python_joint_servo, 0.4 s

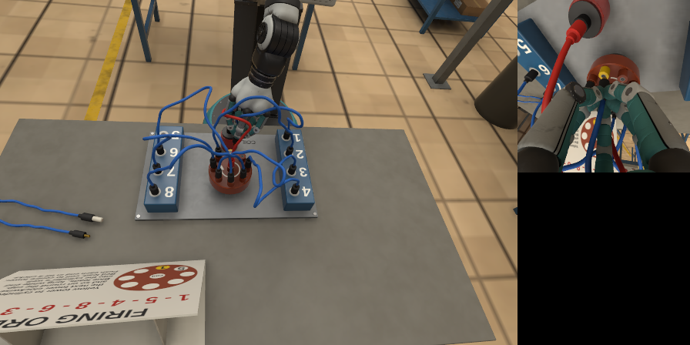R joints 3 43 90 -24 35 -6, 711 -89 965, 22 -25 -94, 91 39 12, 4, tips 0 -9 145, 10 -3 146, 5 9 146, -6 10 146, -10 -4 146. Torso joints 755. Base. Camera 1203 -97 1537, -54 9 -84, -2 99 12
arm.servo_j([0.046, 0.758, 1.566, -0.427, 0.614, -0.101])
arm.gripper.move(0.004)
arm.move_thumb(0.000, -0.009, 0.145)
arm.move_index(0.010, -0.003, 0.146)
arm.move_middle(0.005, 0.009, 0.146)
arm.move_ring(-0.006, 0.010, 0.146)
arm.move_little(-0.010, -0.004, 0.146)
torso.move(0.755)
base.move(0.000, 0.000, 0.000)

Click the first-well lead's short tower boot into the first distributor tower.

arm.servo_j([0.074, 0.810, 1.485, -0.344, 0.649, -0.199])
arm.gripper.move(0.012)
arm.move_thumb(0.000, 0.009, 0.134)
arm.move_index(-0.014, 0.004, 0.127)
arm.move_middle(-0.010, -0.014, 0.126)
arm.move_ring(0.009, -0.013, 0.127)
arm.move_little(0.015, 0.005, 0.127)
